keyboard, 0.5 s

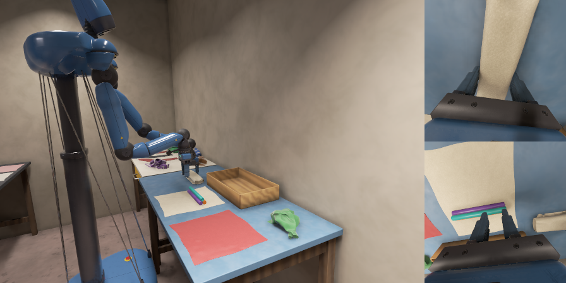R -169 408 1315, 0 100 0, -41 0 91, 30. L -163 515 1622, 0 100 0, 91 0 41, 65. Base. Camera 541, -1 17 99, 100 4 0

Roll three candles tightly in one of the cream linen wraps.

L> d13 f9 w6 x3
